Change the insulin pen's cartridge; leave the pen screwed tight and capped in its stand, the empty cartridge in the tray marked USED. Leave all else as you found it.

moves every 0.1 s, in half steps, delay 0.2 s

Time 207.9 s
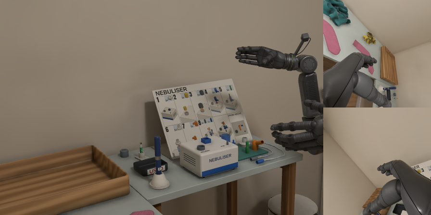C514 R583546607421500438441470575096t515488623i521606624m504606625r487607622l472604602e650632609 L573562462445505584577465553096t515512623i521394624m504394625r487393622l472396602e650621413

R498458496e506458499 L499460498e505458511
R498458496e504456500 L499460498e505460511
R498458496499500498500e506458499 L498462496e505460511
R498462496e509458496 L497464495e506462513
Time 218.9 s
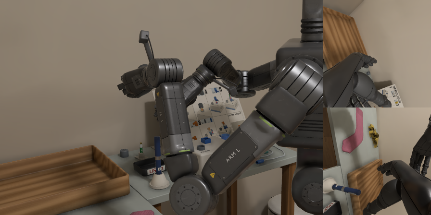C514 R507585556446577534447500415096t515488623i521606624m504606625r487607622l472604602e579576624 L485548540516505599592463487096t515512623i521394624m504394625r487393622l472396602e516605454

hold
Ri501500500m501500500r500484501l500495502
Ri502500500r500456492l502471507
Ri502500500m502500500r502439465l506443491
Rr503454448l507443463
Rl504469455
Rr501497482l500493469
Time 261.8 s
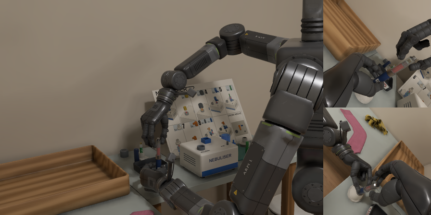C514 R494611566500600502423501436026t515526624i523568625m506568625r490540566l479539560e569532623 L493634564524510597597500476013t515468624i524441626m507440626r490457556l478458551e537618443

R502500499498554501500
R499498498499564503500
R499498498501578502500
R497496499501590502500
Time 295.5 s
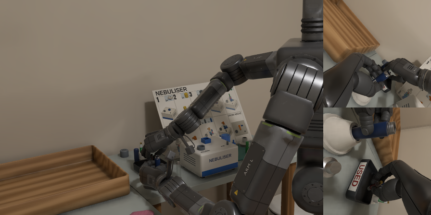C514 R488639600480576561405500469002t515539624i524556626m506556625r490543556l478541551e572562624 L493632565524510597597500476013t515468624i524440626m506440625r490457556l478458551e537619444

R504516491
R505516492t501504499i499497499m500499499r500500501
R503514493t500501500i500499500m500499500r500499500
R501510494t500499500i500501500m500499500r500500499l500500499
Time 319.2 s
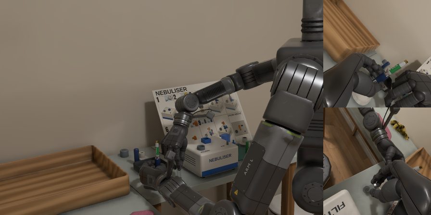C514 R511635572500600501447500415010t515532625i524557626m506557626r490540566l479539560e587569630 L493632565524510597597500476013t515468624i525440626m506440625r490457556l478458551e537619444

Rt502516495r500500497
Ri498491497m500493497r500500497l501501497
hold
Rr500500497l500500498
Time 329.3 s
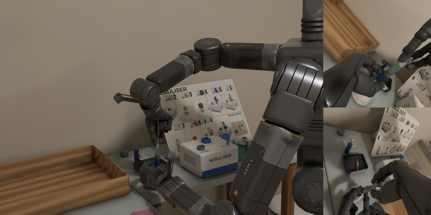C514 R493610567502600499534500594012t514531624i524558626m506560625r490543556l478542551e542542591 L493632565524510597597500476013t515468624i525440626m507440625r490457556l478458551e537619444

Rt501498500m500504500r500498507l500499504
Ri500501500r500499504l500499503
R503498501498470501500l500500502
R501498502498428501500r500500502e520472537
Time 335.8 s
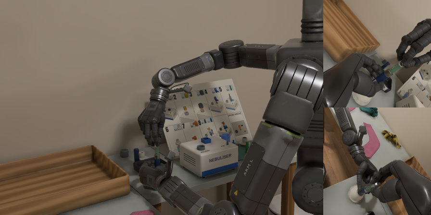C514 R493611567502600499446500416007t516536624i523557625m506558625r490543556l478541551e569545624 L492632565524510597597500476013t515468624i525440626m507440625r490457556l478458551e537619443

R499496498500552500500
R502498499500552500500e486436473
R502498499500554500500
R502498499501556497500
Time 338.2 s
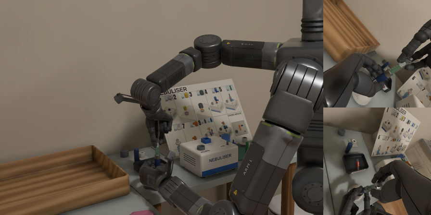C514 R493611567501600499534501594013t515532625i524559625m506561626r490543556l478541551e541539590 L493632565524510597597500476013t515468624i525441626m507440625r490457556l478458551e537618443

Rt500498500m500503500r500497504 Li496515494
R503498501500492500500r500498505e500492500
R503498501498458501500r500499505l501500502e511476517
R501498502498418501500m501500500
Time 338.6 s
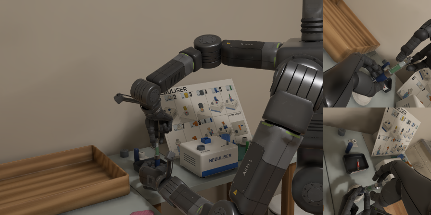C514 R493611567501600499533501594026t515526624i524567625m506568625r490540561l478539556e542538590 L492632565524510597597500476013t515468624i524440626m507440625r490457556l478458551e537619443

R503496501498394501500r500500502l501500502
R503498501499388503500r500500501l500500502e541468562
R503498501499390503500
R503498501498390501500l500500501e553476566
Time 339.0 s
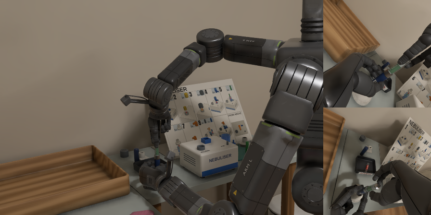C514 R493611567501600498477502597026t515527625i524567625m507568625r490540565l479539558e547532600 L492632565524510597597500476013t515468624i524440626m506440625r490457556l478458551e536618443

R503498501498390501500
R503498501498388501500e566486569
R503498501498388504500
R501498502498394504500e559490550
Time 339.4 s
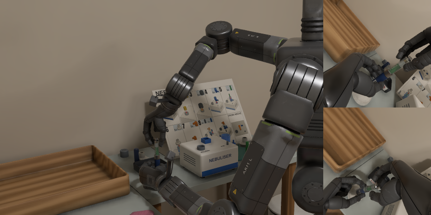C514 R493611567502600498421502561026t515527625i524567625m507568625r490540566l479539559e556529610 L492632565524510597597500476013t515468624i524440626m506440625r490457556l478458551e536618443

R499498503498412501500
R498498501498432501500e518472506
R499498498498442501500
R499496498498446501500
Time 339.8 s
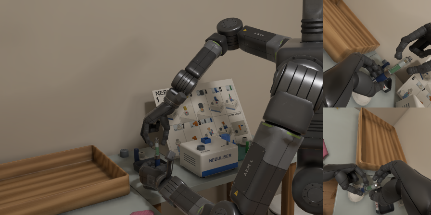C514 R494611567502600499401502487026t515527625i524567625m507568625r490540566l479539559e567525620 L493632565524510597597500476013t515468624i524440626m506440625r490457556l478458551e537619443

R498498501498448501500e507506507
R498498501499452503500e513546525
R500500500501452502500e517578534
R503498501500452500500
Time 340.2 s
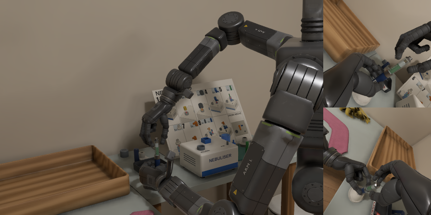C514 R493611567502600498412501452026t515527625i524567625m507568625r490540566l479539559e569526621 L492632565524510597597500476013t515468624i524440626m506440625r490457556l478458551e537619443

R503498501500446500500
R502498499498434501500
R501498497498424501500
R501498497499412503500e459552471
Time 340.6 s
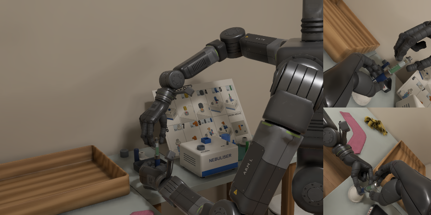C514 R493611567502600499430500428026t515527625i524567625m507568625r490540566l479539559e570537625 L492632565524510597597500476013t515468624i524440626m506440625r490457556l478458551e537619443

R499498498499398503500
R501500497499390503500e430528435
R502500499498388501500
R502498499499390503500
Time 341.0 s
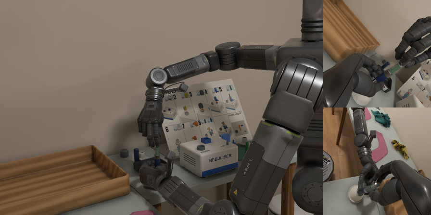C514 R493611567501600499483499401026t515527625i524567625m507568625r490540566l479539559e563549620 L492632565524510597597500476013t515468624i524440626m506440625r490457556l478458551e537618443

R502498499501388502500e427500401
R502498499501386502500
R502496499501388502500
R503498501503414501500
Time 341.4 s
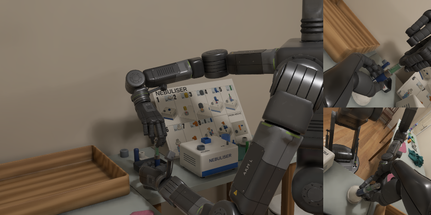C514 R493611567501600498558498418026t515527625i524567625m507568625r490540566l479539559e548552603 L492632565524510597597500476013t515468624i524440626m506440625r490457556l478458551e537619443

R501498502503456501500
hold
hold
hold
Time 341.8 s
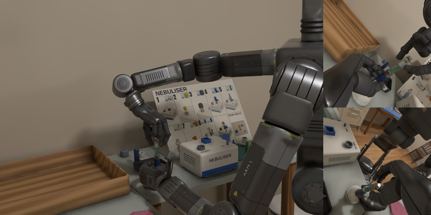C514 R493611566501600498593498463026t515527625i524567625m507568625r490540566l479539559e541552589 L492632565524510597597500476013t515468624i524440626m506440625r490457556l478458551e537619443

hold
Rt500501500
Rt500506500i500496500m500495500
hold
Rt500505500i500496500m500495500
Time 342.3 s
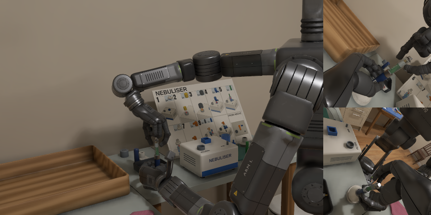C514 R493611567501600498593498463025t515527625i524567625m507568625r490540566l479539559e541551589 L492632565524510597597500476013t515468624i524440626m506440625r490457556l478458551e537619443

Rt500505500i500496500m500495500
Rt500505500i500496500m500495500
Rt500500499i500496500m500495500
Rt500499499i500496500m500499500
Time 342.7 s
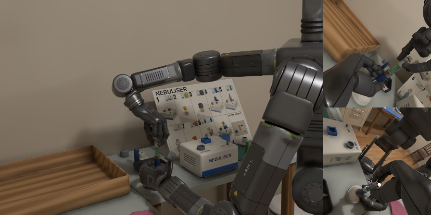C514 R493611567501600498593498463012t515533625i524561625m507561625r490540566l479539559e541551589 L492632565524510597597500476013t515468624i524441626m506440625r490457556l478458551e537619443

Ri500495500
Ri500495500
Rt500503499i500499499m499497499
Rt501509498i499498498m499495498r500500498l500500499
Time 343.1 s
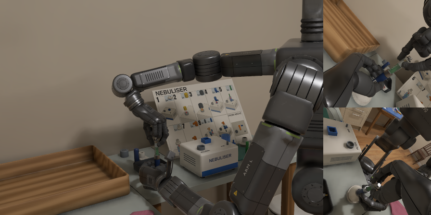C514 R493611567501600498593498463011t515532624i524557626m507559626r490540566l479539559e541551589 L492632565524510597597500476013t515468624i524440626m506440625r490457556l478458551e537619443

Rt501507499i499499499m500496499r500500497l501500497
Rt501508498i499497499m500497499r500500497
Rt500508498i499496499m500496498r500500497l501501497 Lt499478492i498514495
Rt500509497r500500497
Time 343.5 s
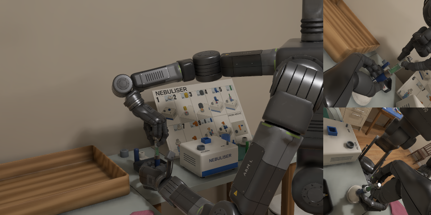C514 R493611567501600498593498463009t515534624i524557625m506558625r490540563l479539557e541551589 L492632565524510597597500476013t515468624i524440626m506440625r490457556l478458551e537619443

Rm500495498r500500497l500500498
Rr500500497l500500498
Rl500500498
R503498501502526499500e507492515
R503498501502566499500r500501498l500501498
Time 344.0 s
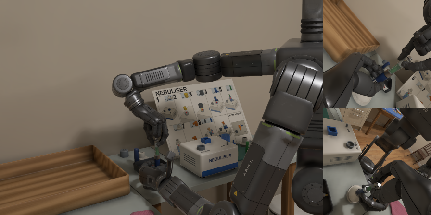C514 R493611567501600498593498463008t515534624i523557625m507558625r490540559l479540554e541551589 L492632565524510597597500476013t515468624i525440626m506440625r490457556l478458551e537619443

R501498502502594499500
R501498502502604499500t501510497i499495498m499494497
R501498502502606499500t501511497r499501499l500501499e566498596
R503498501500606500500t502513496i499494498m499493497
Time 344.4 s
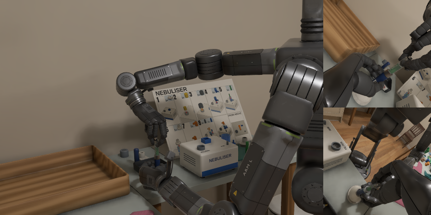C514 R493611567502600499573498432008t515534624i523557625m507558625r491541557l479541552e545551597 L492632565524510597597500476013t515468624i525440626m506440625r490457556l478458551e537619443

R502498499500608500500r499502499e574486586
R500498500500608500500t501512496
R500498500500606500500e568466561
R502498499500600500500
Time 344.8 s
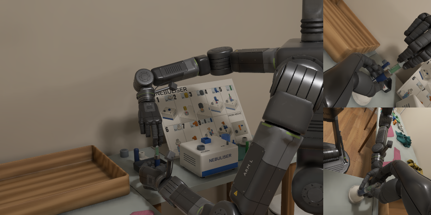C514 R493611567502600500508499400007t515535624i524557625m506557625r490542556l478542551e558550615 L492632565524510597597500476013t515468624i525440626m506440625r490457556l478458551e537619443

R502498499500590500500
R501498497500574500500e521434508
R499498498500562500500e501420490
R499498498502558499500t500510497i499495498m500495498
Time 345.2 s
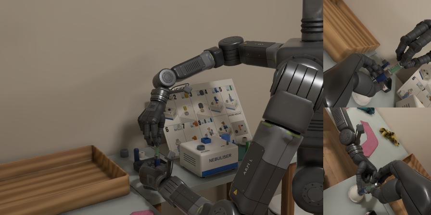C514 R493611567502600499442501419007t516535624i524557625m506557625r490543556l478542551e569542624 L492632565524510597597500476013t515468624i525440626m506440625r490457556l478458551e537619443

R502498499501554497500t499507498i499496499e489430474
R502498499499552498500e492464484
R502498499499552498500m501496498e500500500
R500498500500552500500t500508497e502532511
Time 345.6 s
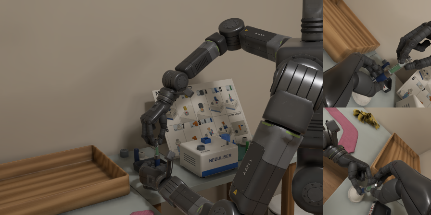C514 R493611567503600498414501448007t515534624i524557625m506557625r490543556l478542551e568526621 L492632565524510597597500476013t515468624i525440626m506440625r490457556l478458551e537619443

R500500500502560499500e501560516
R500498500502580499500e487568506
R498496501502580499500t500505499i500498499m500498499
R499496498501548502500t500501500i500500499m500499500
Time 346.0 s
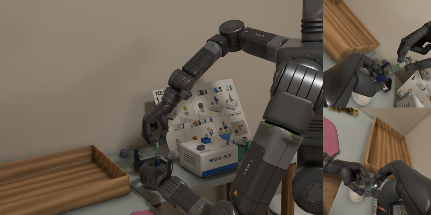C514 R494611567503600497401502484008t514534624i524556625m507558625r490543556l478542551e569531622 L493632565524510597597500476013t515468624i525440626m506440625r490457556l478458551e537619444

R499498498t500499500i500501500m500501500
R500498500500502500500t500499500i500502501m500502500
Rt500498500i500503501m500502500
Rt500498500i500503500m500503500
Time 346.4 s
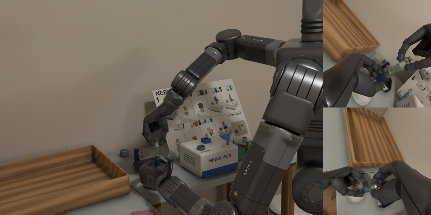C514 R493611567501600497402502520011t514532624i524557625m507559625r490543556l478542551e565537621 L492632565524510597597500476013t515468624i525440626m507440625r490457556l478458551e537619444

R502498499t501493500i500509500m500508500r500498502l500499501
Rt501494500i500509500r500498506l501498506
Rt501497500m499505500r500500505l500499504
Rr500500503l500499502
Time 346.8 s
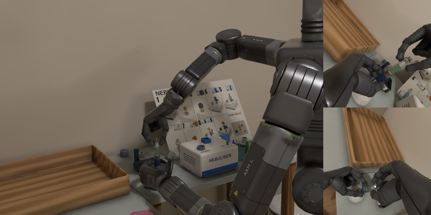C514 R493611567502600497402502520023t514527624i524564626m507565625r490541557l478541551e565537621 L493632565524510597597500476013t515468624i525440626m507440625r490457556l478458551e537619443

Rr500500502l500500502
Rr500500502
R502498499500484500500r500500502
R502500499500446500500r500500502l501500502 Lt500478492i496515494
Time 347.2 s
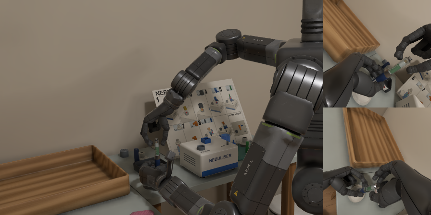C514 R493611567502600497402502520028t515525624i524568626m506568625r490541562l478540556e565537621 L493632565524510597597500476013t515468624i525440626m507440625r490457556l478458551e537619443

R502500499498420501500r500500502e531484521
R501498502498422501500r500500502
R500496500498432501500l500500501
R499496498499438503500r500499501
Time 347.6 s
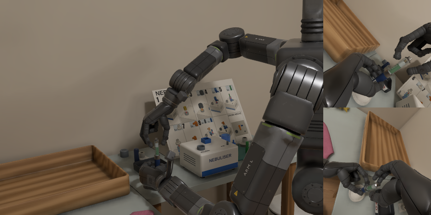C514 R494611567503600498402502482028t515525624i524568626m506568625r490541565l479540558e569536624 L492632565524510597597500476013t515468624i523440626m506440625r490457556l478458551e537619443

R499498498499438503500l500499501
R500498500499438503500e507560512
R502498499498438501500e506584510
R504500500498450501500
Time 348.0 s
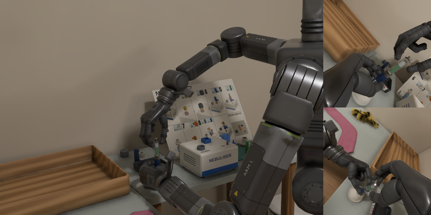C514 R493611567503600498419501442028t515525624i524568626m506568625r490540566l478539559e571536625 L492632565524510597597500476013t515468624i523440626m506440625r490457556l478458551e537619443

R502498499498472501500
hold
hold
hold
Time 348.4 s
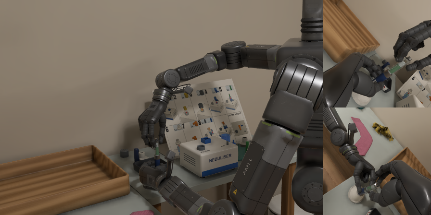C514 R493611567502600498438500422028t515525624i524568626m506568625r490540566l478539560e571547626 L492632565524510597597500476013t515468624i523440626m506440625r490457556l478458551e537618443

Lt500474490i498517493m499511495
Lt502466485i497521491m499515493
Lt502465484m499516492
Lt502464483i497522490
Lm499516492
hold
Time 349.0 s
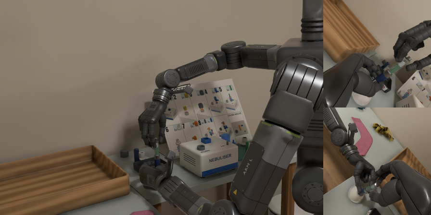C514 R493611567502600498438500422028t515525624i524568626m506568625r490540566l478539560e571547626 L492632565524510597597500476012t514468624i520440626m506440625r490457556l478458551e536618443

hold
R502516499t500499500i500501500m500501500
R502534499
R501548497
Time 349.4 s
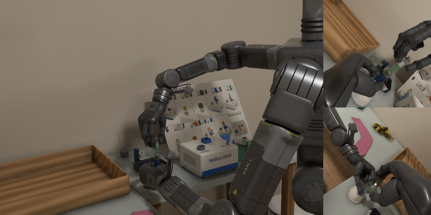C514 R493611567502600498438500422028t515525624i524568626m506568625r490540566l478539560e571547626 L492632565524510597597500476012t514468624i517441625m506440625r490457556l478458551e536618443

R501548497
R501540497
R501528497
R501514497 Lt501465483i503523490m499517492
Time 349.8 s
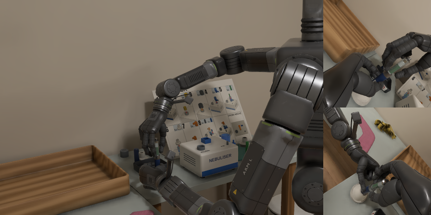C514 R493621567503600498438500422029t515525624i524569626m506569625r490540566l478539560e570552625 L492632565524510597597500476012t514468624i517441625m506440625r490457556l478458551e536618443

hold
hold
Rt500503500i500496500m500497500
Rt500505500i500494500m500495500
Ri500494500
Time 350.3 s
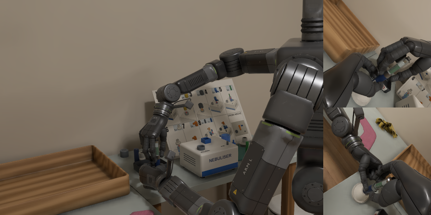C514 R493624566502600498438500422029t515525624i524569626m506569625r490540566l478539560e570555624 L492632565524510597597500476012t513468624i517441625m505440625r490457556l478458551e536618443

Rt500504500i500494500m500495500
Rt500504500i500494500m500495500 Lt500465484
Rt500504500i500494500m500495500
Rt500499500i500494500m500495500
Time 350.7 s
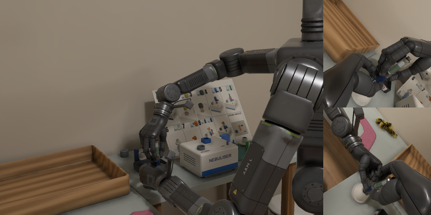C514 R493624566502600498438500422018t515529624i524562626m506563625r490540566l478539560e570554624 L492632565524510597597500476012t513468624i517441625m505440625r490457556l478458551e536618443

Rt500501500i500497500m500499500
Rt501510497i499495498m500496498r500500499l501500499
Rt502520494i498493496m500493496r500500497l501500497
Rt503525491i497490495m499490495
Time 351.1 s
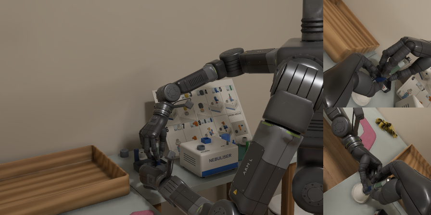C514 R493623566502600498438500422014t515529625i524557626m506560626r490540566l478539560e570554624 L492632566524510597597500476012t513468624i517441625m505440625r490457556l478458551e536618443

Rr500500497l501500497 Lt499464483
Ri498489496m500490495r500500497l501501497
Rt502522492i498488496
Rr500500497l500500498 L503508498
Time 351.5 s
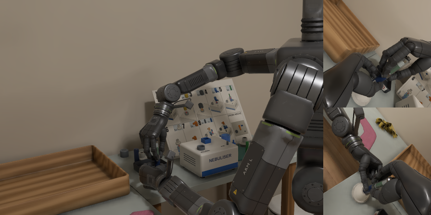C514 R493624566503600498438500422010t515533624i523557625m505559625r490540562l479539556e570555624 L492632565524510597597500476012t513468624i517441625m505440625r490457556l478458551e536618443

Rt501522492l500500498
R500496500500504500500r500501497l500500498
R500498500502524499500e499472503
R500498500502546499500 Lt498465484
R502498499502560499500r500501499l500501499e503464505
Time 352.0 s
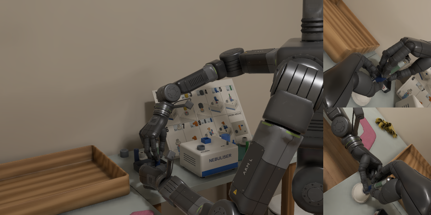C514 R493624567502600498437500422010t516533624i524557626m507559625r490540559l479540553e570554624 L492632565524510597597500476012t513468624i517441625m505440625r490457556l478458551e536618443

R503498498502566499500e511508507
R501498497502568499500e516548507
R500498500502572499500t503522492i497490496m499488495r500501499l500501499e508564497
R499498503503584498500t504520493i498492497
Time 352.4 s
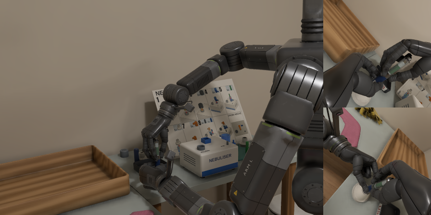C514 R494624566503600498413502450010t514533624i524556625m507560625r490541557l478540552e571550626 L492632565524510597597500476012t512468624i517441625m505441625r490457556l478458551e537619444

R498498501503594498500t505515495i499494498m499490496r499501499
R498498501504602500500r499501499 Lt498464483
R498498501504602500500
R500498500502572499500t507518495m498488495e456512459
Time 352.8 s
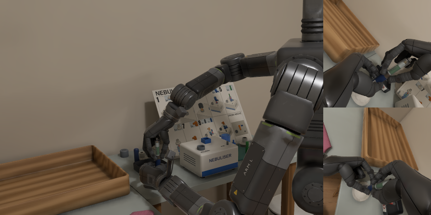C514 R493624566503600498401503514010t512533624i524555625m507561626r490542556l478541551e568562621 L493632566524510597597500476012t512468624i517441625m505441625r490457556l478458551e537619444

R501498502502534499500t508520493i498494497m498487494
Rt510522492i498494497m498485493 L501508497498500501500
Rm499485493
R501498502
